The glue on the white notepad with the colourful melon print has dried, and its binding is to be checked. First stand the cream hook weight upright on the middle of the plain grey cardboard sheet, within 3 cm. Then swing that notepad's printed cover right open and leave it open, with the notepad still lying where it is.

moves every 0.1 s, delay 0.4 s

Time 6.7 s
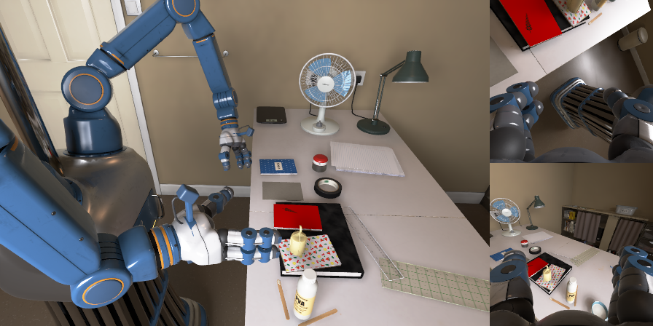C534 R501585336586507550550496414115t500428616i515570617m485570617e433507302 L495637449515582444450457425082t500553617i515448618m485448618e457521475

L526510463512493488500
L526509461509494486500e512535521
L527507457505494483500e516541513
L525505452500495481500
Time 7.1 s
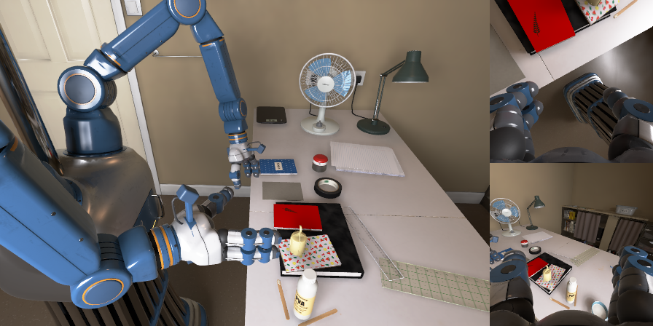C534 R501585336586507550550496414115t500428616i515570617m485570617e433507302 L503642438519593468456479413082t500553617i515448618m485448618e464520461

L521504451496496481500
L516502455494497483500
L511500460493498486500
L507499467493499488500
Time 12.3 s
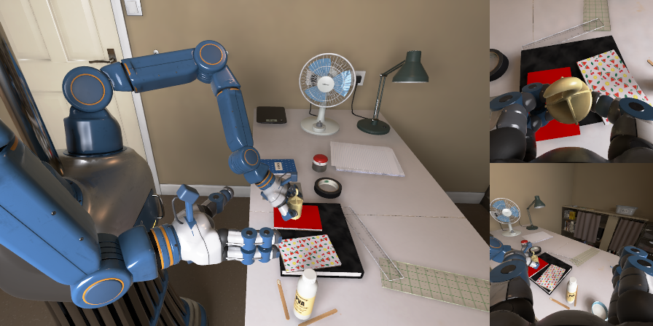C534 R501585336586507550550496414115t500428616i515570617m485570617e433507302 L539652417570571489485500401037t500530607i515471609m484470610e475558469

L499500551501488500500
L498502551501488500500
L498506549500488500500
L499517541500491500500
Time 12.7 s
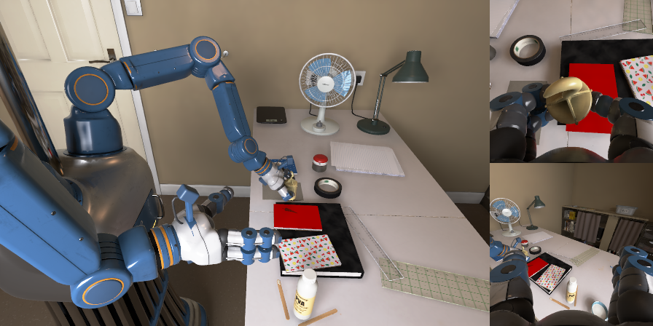C534 R501585336586507550550496414115t500428616i515570617m485570617e433507302 L539653441571571502504500400037t500530607i514471610m484470610e469558480

L499528530500495500500
L498532518
L498530510
L499524505t500487493i501514493m502514492
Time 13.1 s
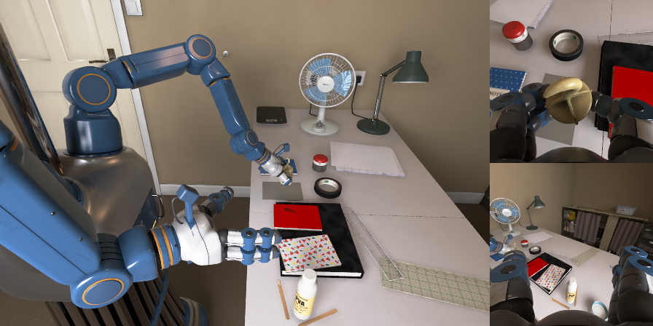C534 R501585336586507550550496414115t500428616i515570617m485570617e433507302 L539656462569571515521500402037t500530607i515471610m484470610e464558487

L499517503
L499508501
hold
hold
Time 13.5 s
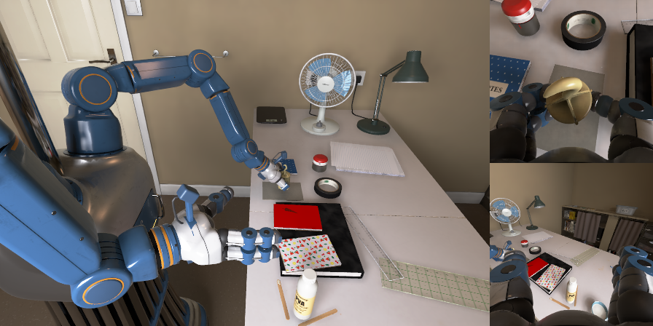C534 R501585336586507550550496414115t500428616i515570617m485570617e433507302 L539670470568571517524500403037t500530607i514471610m484470610e463569489

hold
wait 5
L499500500
L499502500
L499504500
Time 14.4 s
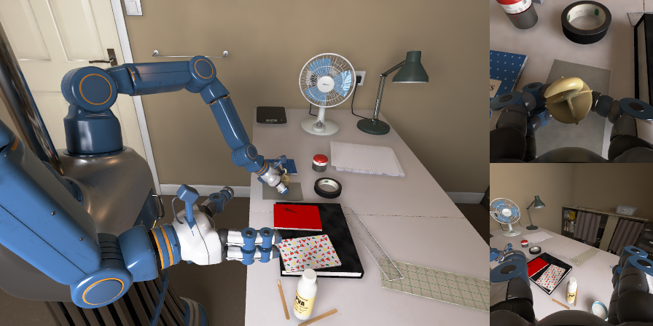C534 R501585336586507550550496414115t500428616i515570617m485570617e433507302 L539673470569571517524500403037t500530607i515471609m484470610e463574489

L499504499
L499498500
hold
hold
hold
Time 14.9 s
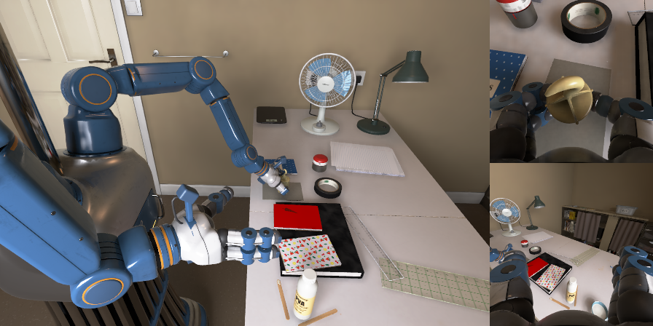C534 R501585336586507550550496414115t500428616i515570617m485570617e433507302 L539674470569571517524500403037t500530607i516471609m485470610e463575489

hold
hold
L499499500500499499500t500489495i499511494m501513493
L499500500t500495499i500505498m500506498
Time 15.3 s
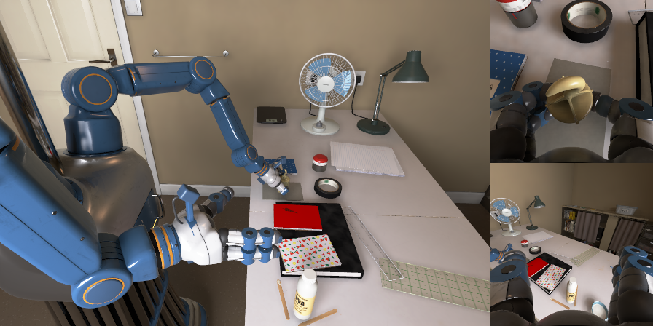C534 R501585336586507550550496414115t500428616i515570617m485570617e433507302 L539674470568571517524500403037t500530607i516471609m485470610e463574489

Lt500501500i500501500m500499500
Li500499500
Lt500501499i500499500m500498500
L499499499t500502499i500498499m500497500
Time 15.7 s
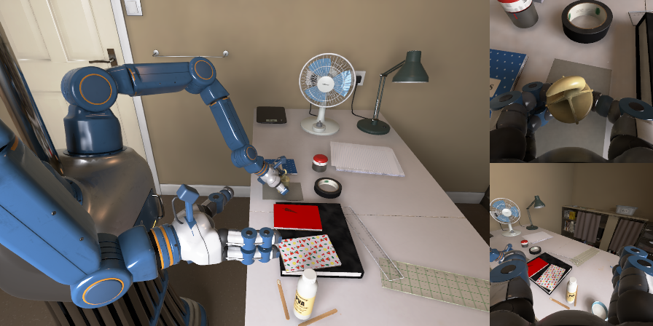C534 R501585336586507550550496414115t500428616i515570617m485570617e433507302 L539674470569570518525500403037t500530607i516471609m485470610e463575489

L495495498t500504501i499495500m500495501
L490490497t500511505i499488504m500490504
L486484497t500514508i499482507m500489506
L483481496t500511507i500488506
L480480495t500507504i500493504m500493504
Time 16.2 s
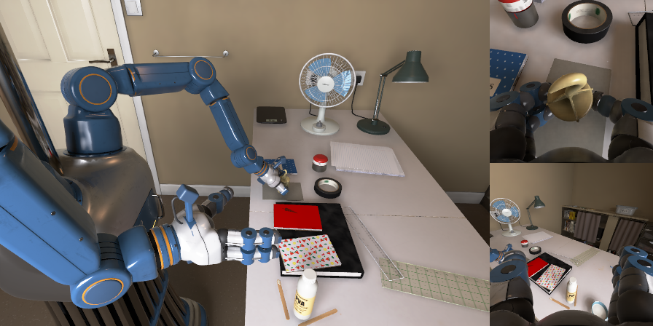C534 R501585336586507550550496414115t500428616i515570617m485570617e433507302 L538674470569570518525500403042t500533607i516469610m485468610e462575489

L479479495
L481480495i500500501
L485484496
L492492498
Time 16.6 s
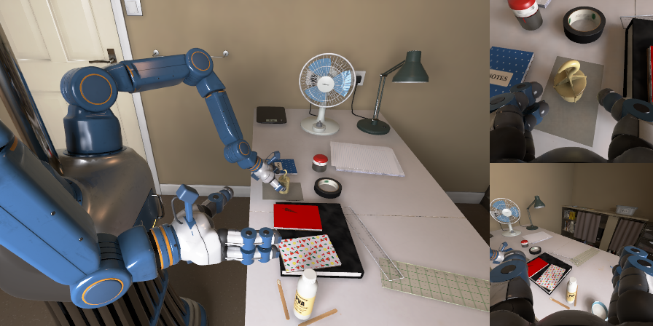C534 R501585336586507550550496414115t500428616i515570617m485570617e433507302 L531667468569570518525500403068t500546615i515454616m485457615e460569492

L497498500
hold
hold
hold
